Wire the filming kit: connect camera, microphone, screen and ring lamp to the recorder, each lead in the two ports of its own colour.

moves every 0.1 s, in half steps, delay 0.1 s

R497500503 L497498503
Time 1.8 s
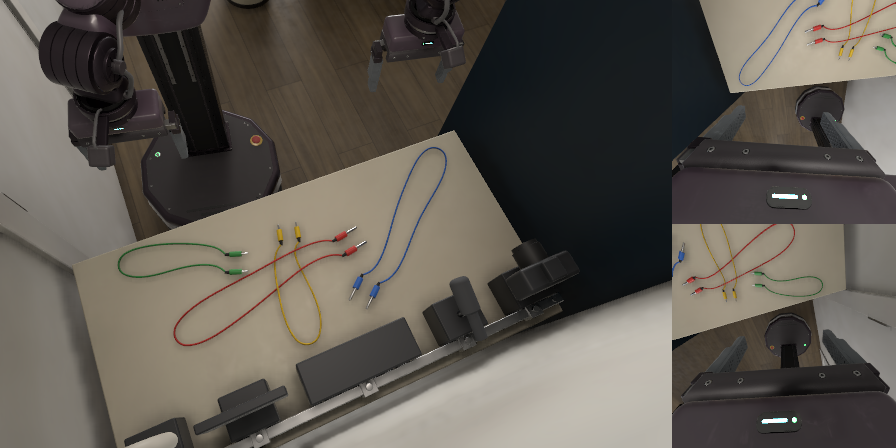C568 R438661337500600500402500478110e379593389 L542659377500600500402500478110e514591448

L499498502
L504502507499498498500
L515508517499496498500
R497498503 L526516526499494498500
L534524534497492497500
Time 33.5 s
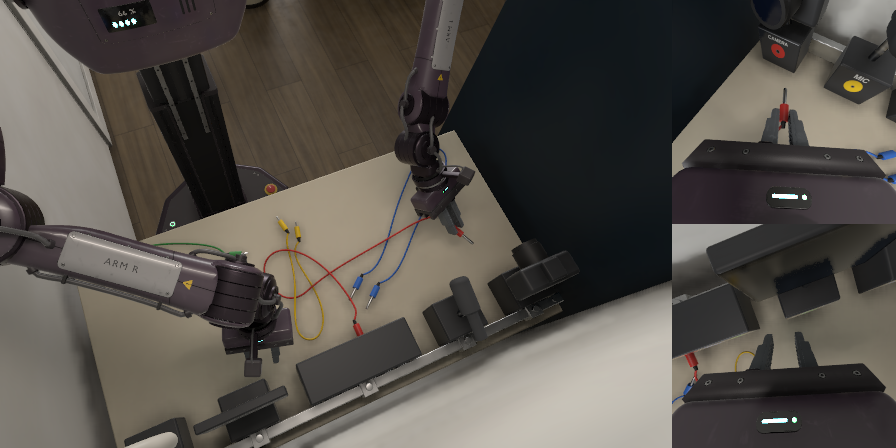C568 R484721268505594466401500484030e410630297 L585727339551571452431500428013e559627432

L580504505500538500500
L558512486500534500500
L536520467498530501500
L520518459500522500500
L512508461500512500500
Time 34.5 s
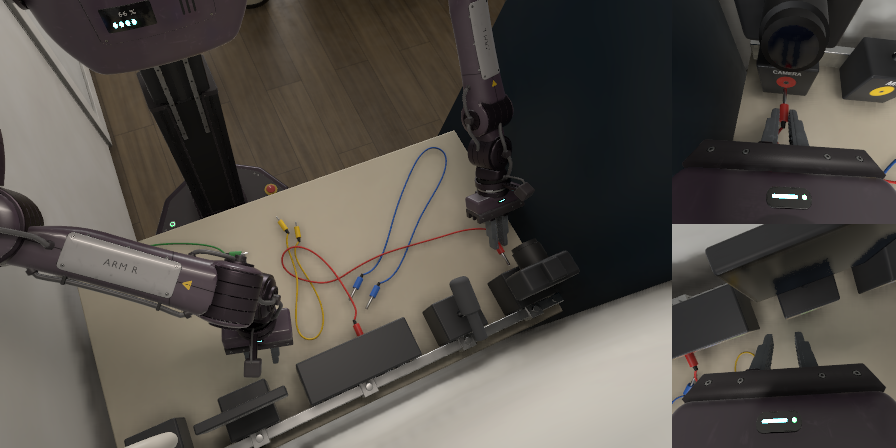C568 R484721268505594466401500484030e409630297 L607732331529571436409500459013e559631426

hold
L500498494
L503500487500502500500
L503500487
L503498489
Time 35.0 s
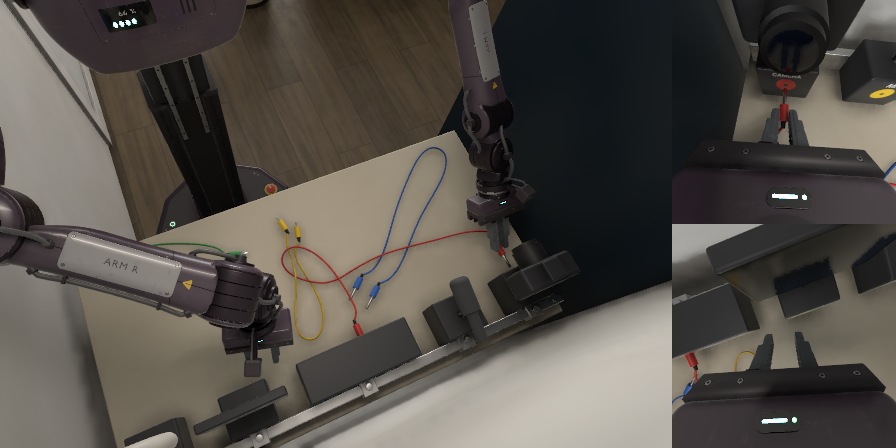C568 R484721268505594466401500484030e409630297 L607732329528571435408500460013e559632425

L503496487
L503496489
hold
hold
L498496501
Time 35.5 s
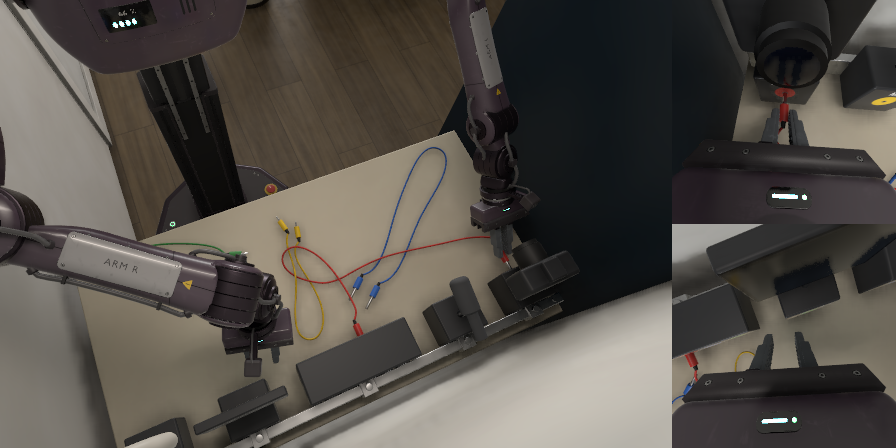C568 R484721268505594466401500484030e409630297 L609732326528571435408500460013e559634422

hold
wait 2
L500496494
L504496484
L507496479
L508496477
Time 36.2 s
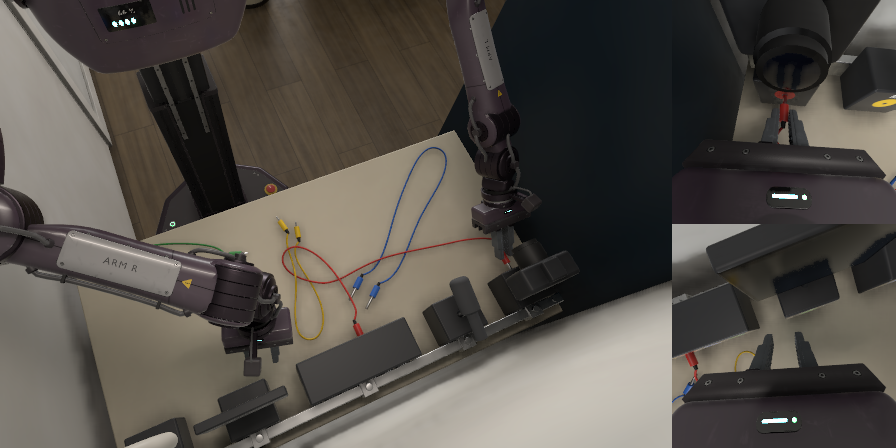C568 R484721268505594466401500484030e409630297 L609732325528571436408500460013e559635421

L510496476
L512492470
L514492463e500510469
L516490460
L518490460493498496500
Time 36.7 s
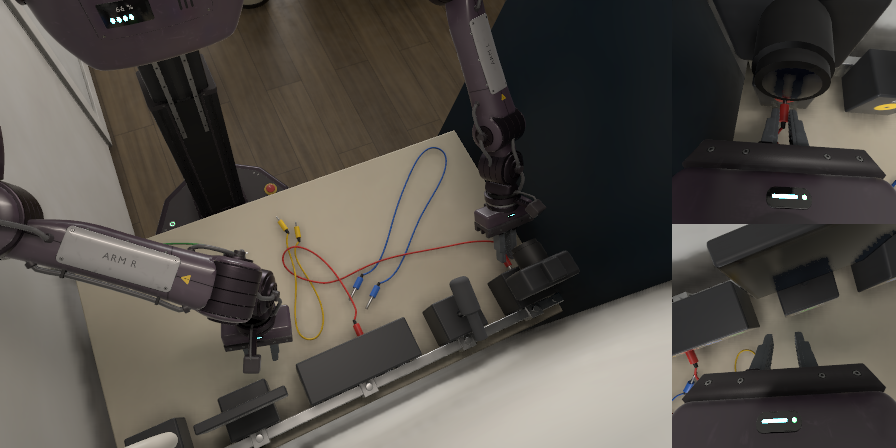C568 R484720269506594466401500484030e410630297 L610732324527573438408500460013e559636418

hold
hold
hold
L505492482
L501492489
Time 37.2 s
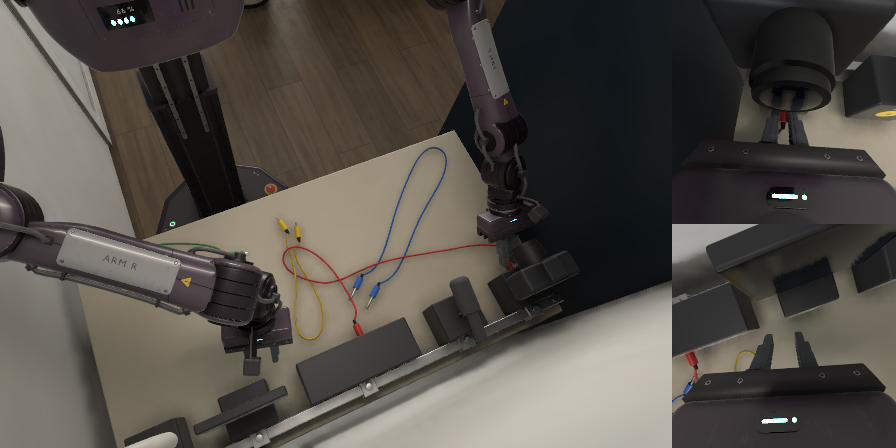C568 R484721269505594466401500484030e410630297 L611732321528573438408500460013e559636416

L498494494
L496496499
L496496499
L496496499
hold
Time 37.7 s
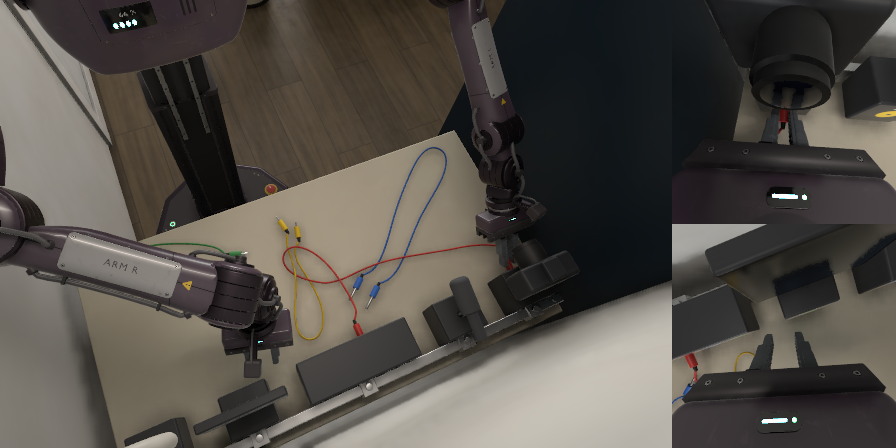C568 R484721268505594466401500484030e409630296 L611732321529571436409500459013e559636418

hold
L496496499498502501518
hold
L496496501499500498500
hold
hold
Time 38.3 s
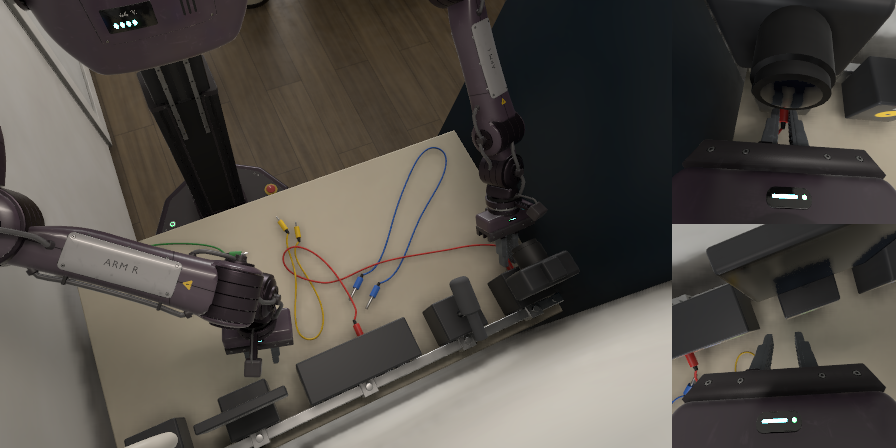C568 R484721268505594466401500484030e409630296 L611732321529571436409500459013e559636418

hold
L497498503
hold
hold
hold
L490486515
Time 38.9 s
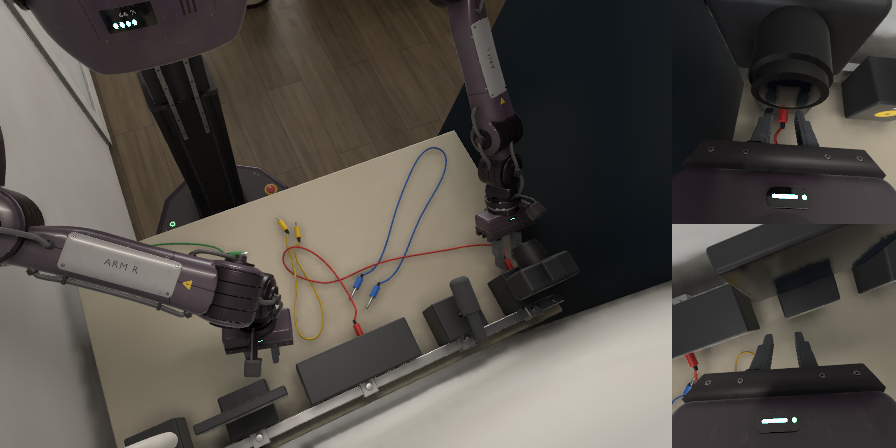C568 R484721268505594466401500484030e409630296 L611732322529571436409500460031e559636418

L483470534
L475456553
L465448560498504501500
L449458548500516500500
L438474530500528500500
